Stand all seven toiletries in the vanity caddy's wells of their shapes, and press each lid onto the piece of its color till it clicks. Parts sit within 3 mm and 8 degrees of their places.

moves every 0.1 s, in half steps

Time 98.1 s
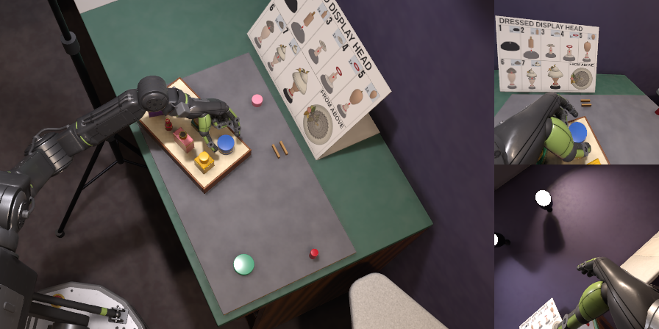C569 R478770238530504595592473472096t515488623i521606624m504606625r487607622l472604602e414847191 L503845400540575448421500439036t515490625i515422625m507456564r490458556l478459552e399840384

L511438432499512498500t500509500m500502508r500501504l501502506
L515452411499514498500m500500506r500503504
L516474399498514499500r500502503l500500503
L515492394496512499500i500499500m500499503r500501503l500500502
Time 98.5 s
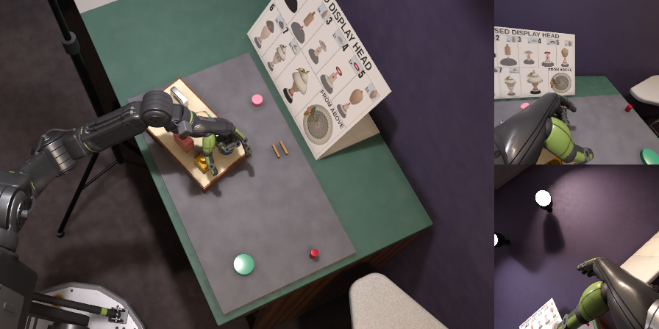C569 R478770238530504595592473472096t515488623i521606624m504606625r487607622l472604602e414847191 L507836379535574443415500447052t515499625i515408625m507457573r490461563l478460557e403840384

L515502394497512497500r500500502l500500502e519522470
L515510394497514497500r500500502e520524466
L515516396499514498500r500500502
L514524398499514498500r500499501
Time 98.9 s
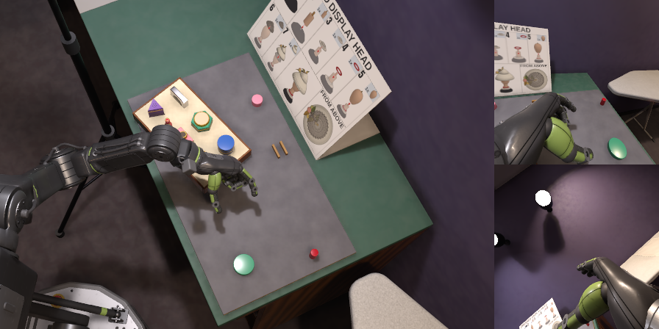C569 R478770238530504595592473472096t515488623i521606624m504606625r487607622l472604602e414847191 L510839356531573439410501456052t515499625i515408625m507456574r490461565l478460559e407845377

L514530400497514497500r500499501
L514540406497512497500
L511548416498512499500
L508552436498510499500
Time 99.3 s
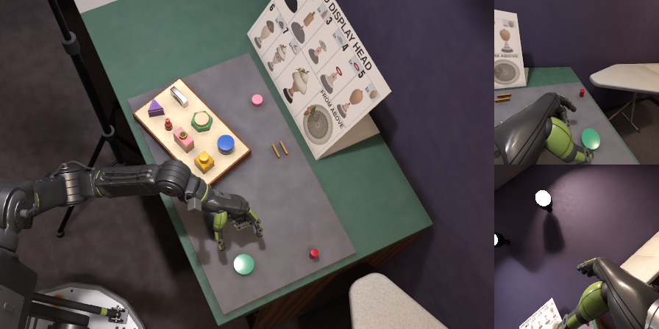C569 R478770238530504595592473472096t515488623i521606624m504606625r487607622l472604602e414847191 L513849336525571435406501465052t515499625i515408625m507456574r490460566l478460559e409850368

L503550459499508498500
L499540481
L499524496500502500500
L498512501
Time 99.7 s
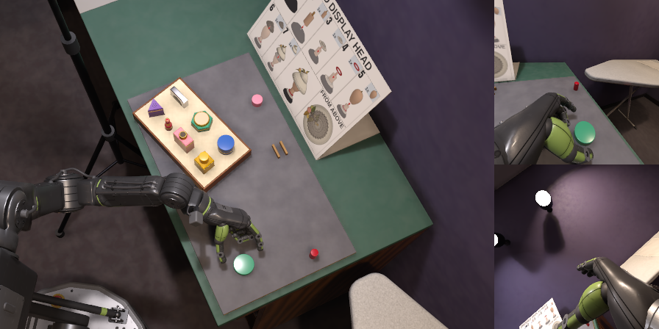C569 R478770238530504595592473472096t515488623i521606624m504606625r487607622l472604602e414847191 L514857333524571434405501468052t515499625i515408625m507456574r490460566l478460559e407852365

L498504501
hold
hold
L500506494t500496500i500506500
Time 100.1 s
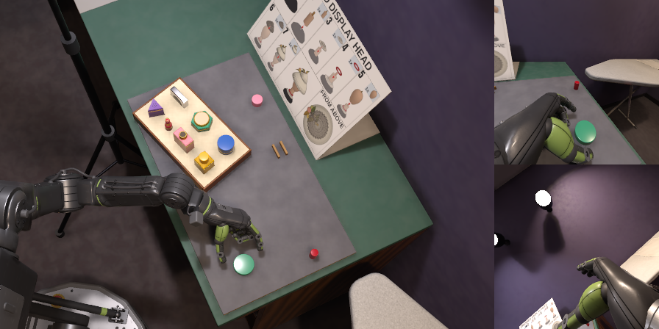C569 R478770238530504595592473472096t515488623i521606624m504606625r487607622l472604602e414847191 L514858333524571434405501468052t515499625i515408625m507456574r490460566l478460559e407852365

L501516488
L502520484t500496500i500506500
L504520485t500496500i500506500
L502518484t500496500i500506500
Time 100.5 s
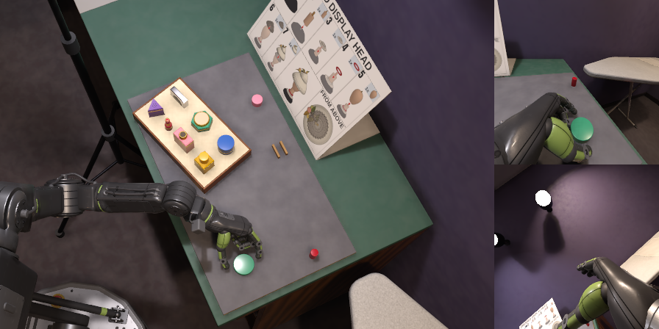C569 R478770238530504595592473472096t515488623i521606624m504606625r487607622l472604602e414847191 L515862330523571434405501468044t515495625i515415625m507456574r490460566l478460559e407853362

L501512488t500496500i500506500
L500508494t500496500i500505500
Li500505500
L498500499t500496500i500505500
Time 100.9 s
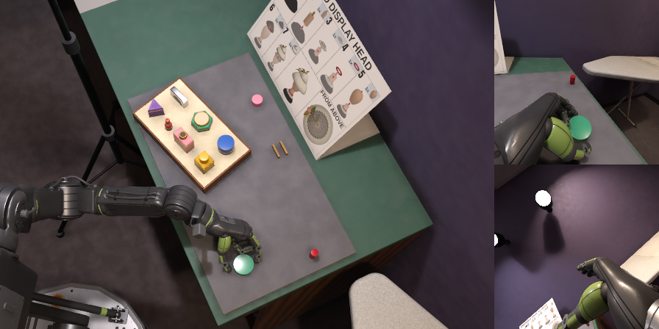C569 R478770238530504595592473472096t515488623i521606624m504606625r487607622l472604602e414847191 L515864328524571434405501468036t515490625i515422625m507456574r490460566l478460559e407854361

Li500505500
Lt499496500i500505500
Lt499496500i500505500
Lt499495500i500505500
Lt500496500
Lt500489499i501510498m500500497r500499498l501500498
Lt501483497i502517496r500500497
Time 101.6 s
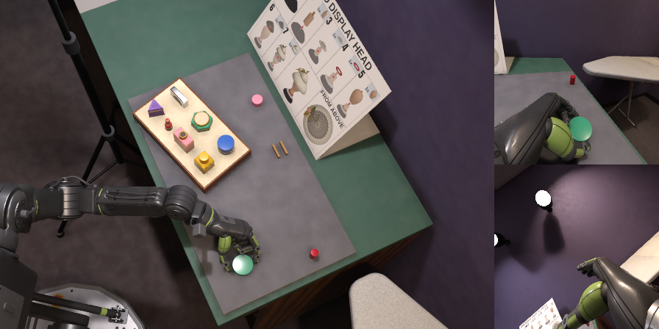C569 R478770238530504595592473472096t515488623i521606624m504606625r487607622l472604602e414847191 L515864328524571434405501468031t515487625i515426626m507456574r490460565l479460559e407854361

L498496499t501482497i502517496m500500497l501500497
L498480501t501481497i502518496m500500497r500500497
L497460510m500500497r500500497l500500498
L492440529m500500497l500500498
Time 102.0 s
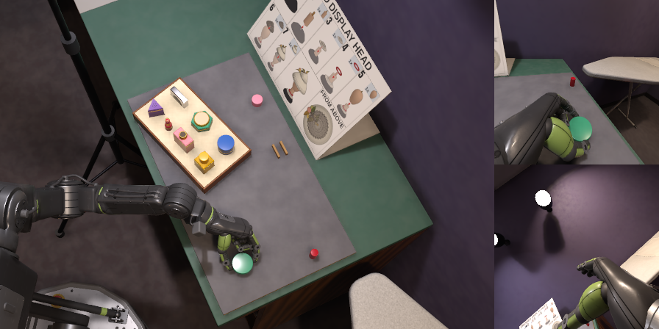C569 R478770238530504595592473472096t515488623i521606624m504606625r487607622l472604602e414847191 L515861329523571434405501468030t516486624i515427625m507456570r490460562l479460556e408853362

L484430550m500500497r500500497l500500498
L477432566
L474440578m500500497r500499497l500499498
L472450584
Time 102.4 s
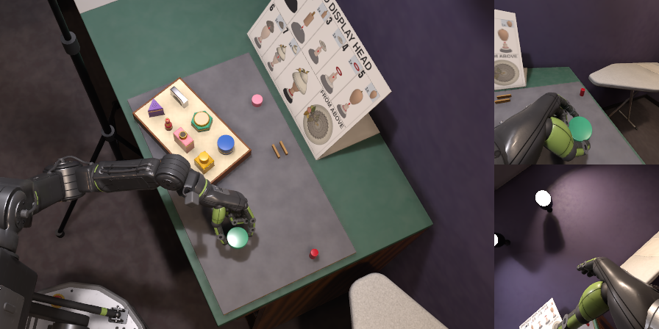C569 R478770238530504595592473472096t515488623i521606624m504606625r487607622l472604602e414847191 L511847343524571434405501468030t516486624i515427625m507456566r490460559l479460554e407848372

L473458588m500500497l500499498
L473464590m500499498r500499498l500499498e479476538
L470466591
L468472591
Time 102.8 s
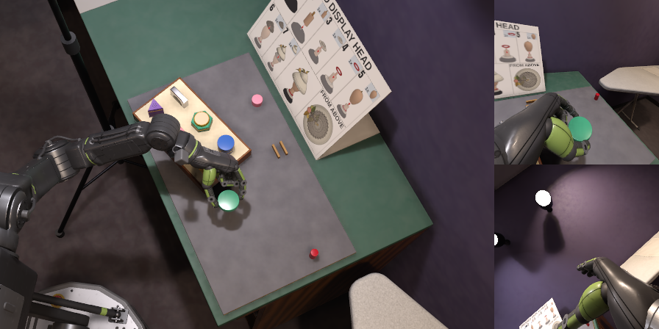C569 R478770238530504595592473472096t515488623i521606624m504606625r487607622l472604602e414847191 L505839363523571434405501468030t516486624i515427625m507455563r490459556l478459551e403842382

L468474591t500481497m500499499r499498499
L470478593
L470484593
L470488593
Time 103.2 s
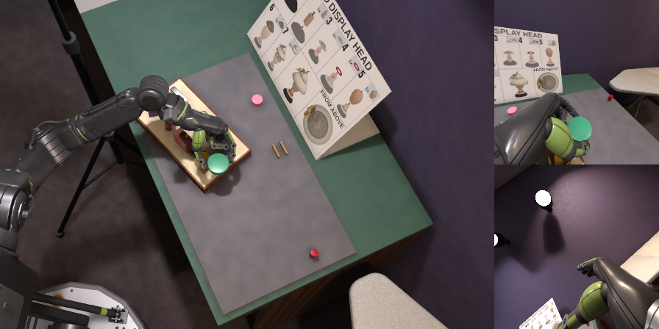C569 R478770238530504595592473472096t515488623i521606624m504606625r487607622l472604602e414847191 L499835381523571434405501468031t515486624i515427625m507454563r490457556l478458551e399836388

L468492593
L468498591
L470506591
L471518587
